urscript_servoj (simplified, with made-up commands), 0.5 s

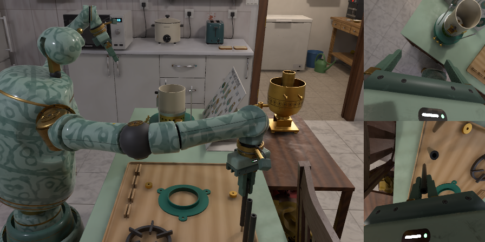R joints 127 59 -108 51 -121 118 -144, 576 -569 153, 0 0 -100, -100 -10 -1, 14. L joints 163 74 -95 121 162 -136 100, 415 342 346, 42 0 -91, -1 -100 0, 110. Torso joints 178. Base. Camera 112 -1209 705, 35 84 -41, 92 -39 1
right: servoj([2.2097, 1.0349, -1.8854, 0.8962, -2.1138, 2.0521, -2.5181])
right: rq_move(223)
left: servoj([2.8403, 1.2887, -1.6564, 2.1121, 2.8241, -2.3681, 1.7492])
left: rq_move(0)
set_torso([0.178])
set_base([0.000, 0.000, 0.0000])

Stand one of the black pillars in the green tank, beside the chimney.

right: servoj([2.3857, 1.0168, -1.9161, 1.1084, -2.1822, 2.2425, -2.3948])
right: rq_move(255)
